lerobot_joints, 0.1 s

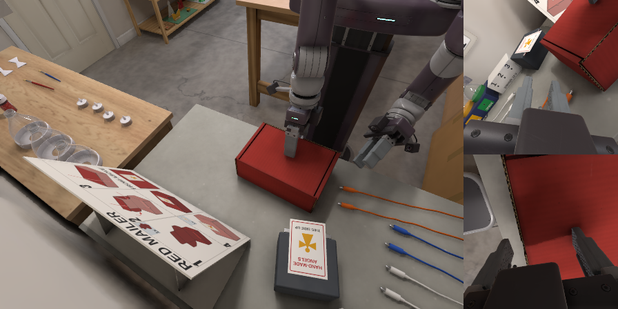R joints -23 54 11 94 -1 11 -67, 479 -12 90, 15 6 -99, 99 1 16, 87. L joints 8 48 70 78 -22 -89 -62, 470 160 98, 93 -26 -26, -36 -48 -80, 25. Torso joints 851. Base. Camera 906 90 615, -47 -36 -80, -52 85 -8
{"right_j1.pos": -22.7, "right_j2.pos": 54.2, "right_j3.pos": 11.5, "right_j4.pos": 93.5, "right_j5.pos": -0.6, "right_j6.pos": 11.2, "right_j7.pos": -67.4, "right_grip.pos": 93, "left_j1.pos": 7.6, "left_j2.pos": 47.8, "left_j3.pos": 70.0, "left_j4.pos": 77.7, "left_j5.pos": -22.2, "left_j6.pos": -89.3, "left_j7.pos": -62.3, "left_grip.pos": 27, "t1.pos": 851.4, "forward.pos": 0.0, "left.pos": 0.0, "turn_left.pos": 0.0}

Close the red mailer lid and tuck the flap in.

{"right_j1.pos": -20.6, "right_j2.pos": 54.0, "right_j3.pos": 12.0, "right_j4.pos": 94.0, "right_j5.pos": 2.3, "right_j6.pos": 11.2, "right_j7.pos": -72.1, "right_grip.pos": 92, "left_j1.pos": 6.2, "left_j2.pos": 50.9, "left_j3.pos": 66.1, "left_j4.pos": 70.8, "left_j5.pos": -20.4, "left_j6.pos": -84.9, "left_j7.pos": -73.2, "left_grip.pos": 32, "t1.pos": 851.1, "forward.pos": 0.1, "left.pos": 0.0, "turn_left.pos": 0.0}
